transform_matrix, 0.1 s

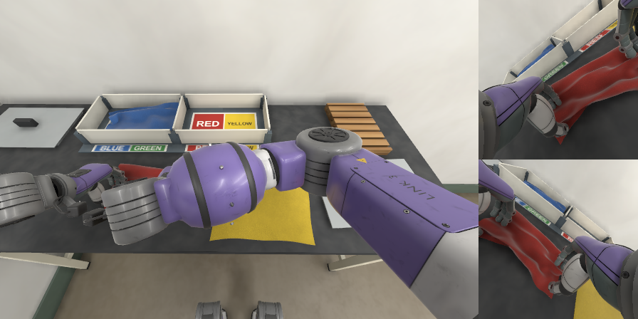R 361 150 41, 0 -1 -100, 100 2 0, 36, tips 15 21 124, 21 73 125, 4 72 125, -12 73 122. L 385 331 15, 0 0 -100, -100 5 0, 42, tips 15 -19 124, 21 -75 125, 4 -75 125, -12 -76 122. Base. Head 0 54. Camera 169 0 470, 58 0 -81, 0 -100 0
right matrix: -0.022 1.000 -0.004 0.361 1.000 0.022 -0.005 0.150 -0.005 -0.004 -1.000 0.041; gripper: 0.036; thumb: 0.015 0.021 0.124; index: 0.021 0.073 0.125; middle: 0.004 0.072 0.125; ring: -0.012 0.073 0.122
left matrix: -0.047 -0.999 0.004 0.385 -0.999 0.047 0.001 0.331 -0.002 -0.004 -1.000 0.015; gripper: 0.042; thumb: 0.015 -0.019 0.124; index: 0.021 -0.075 0.125; middle: 0.004 -0.075 0.125; ring: -0.012 -0.076 0.122
base: 0.000 0.000 0.000
head: 0.001 0.949

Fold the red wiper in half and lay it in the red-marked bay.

right matrix: -0.022 1.000 -0.005 0.361 1.000 0.022 -0.005 0.150 -0.005 -0.005 -1.000 0.036; gripper: 0.037; index: 0.021 0.072 0.126
left matrix: -0.045 -0.999 0.006 0.385 -0.999 0.045 0.000 0.331 0.000 -0.006 -1.000 0.013; gripper: 0.040; thumb: 0.018 -0.020 0.124; index: 0.021 -0.076 0.125; middle: 0.004 -0.075 0.126
